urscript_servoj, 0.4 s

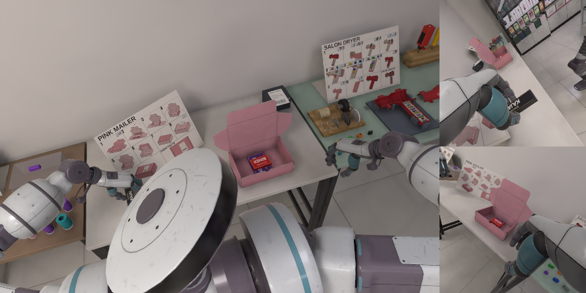R joints 86 121 -91 121 122 -35 -33, 358 -582 1063, 3 19 -98, 96 26 8, 41, tips 21 27 154, 30 89 155, 5 89 154. L joints 81 64 -77 113 102 -57 -49, 571 199 998, 6 0 -100, -3 100 0, 28, tips 22 -35 153, 30 -83 155, 6 -83 155. Torso joints 534. Base. Camera -182 -68 2029, 63 -11 -77, -29 -95 -11
servoj([1.5012, 2.1113, -1.5900, 2.1128, 2.1226, -0.6170, -0.5722]) # right
rq_move(168) # right
set_thumb([0.021, 0.027, 0.154]) # right
set_index([0.030, 0.089, 0.155]) # right
set_middle([0.005, 0.089, 0.154]) # right
servoj([1.4165, 1.1096, -1.3518, 1.9775, 1.7730, -0.9895, -0.8475]) # left
rq_move(196) # left
set_thumb([0.022, -0.035, 0.153]) # left
set_index([0.030, -0.083, 0.155]) # left
set_middle([0.006, -0.083, 0.155]) # left
set_torso([0.534])
set_base([0.000, 0.000, 0.0000])

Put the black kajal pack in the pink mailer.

servoj([1.5036, 2.1119, -1.5928, 2.1109, 2.1258, -0.6183, -0.5765]) # right
set_thumb([0.021, 0.028, 0.154]) # right
servoj([1.4175, 1.1092, -1.3523, 1.9797, 1.7704, -0.9897, -0.8441]) # left
rq_move(227) # left
set_thumb([0.024, -0.042, 0.151]) # left
set_index([0.029, -0.077, 0.153]) # left
set_middle([0.006, -0.081, 0.154]) # left
set_base([-0.009, -0.050, -0.0001])
